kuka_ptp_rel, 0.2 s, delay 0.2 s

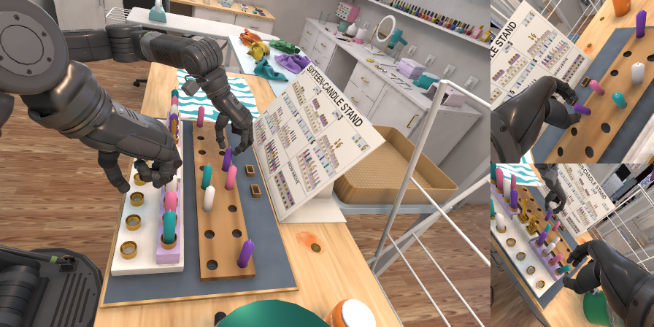R joints 117 58 -71 112 -85 88 -148, 449 -211 216, 0 0 -100, 91 42 0, 29, tips 15 25 124, 24 68 125, 6 69 125, -10 40 66, -22 39 60. L joints 104 22 -81 75 75 -70 30, 633 39 101, 0 0 -100, -91 42 0, 23, tips 15 -28 124, 24 -65 126, 6 -66 125, -10 -40 66, -22 -39 59. Torso joints 214. Base. Camera 492 -510 508, 26 74 -62, 96 -17 20

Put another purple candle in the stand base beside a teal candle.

R: GRIP(28.8)
L: PTP_REL {A1 -0.15, A2 0.17, A3 -0.03, A4 0.32, A5 -0.16, A6 0.07, A7 0.17}
L: GRIP(0.0)
L: SET_thumb({thumb_x 0.1, thumb_y -11.8, thumb_z -3.1})
L: SET_index({index_x -1.0, index_y 7.4, index_z -1.2})
L: SET_middle({middle_x 0.5, middle_y 7.5, middle_z -2.3})
L: SET_ring({ring_x 0.1, ring_y 0.3, ring_z -2.8})
L: SET_little({little_x 0.2, little_y 0.0, little_z -2.2})
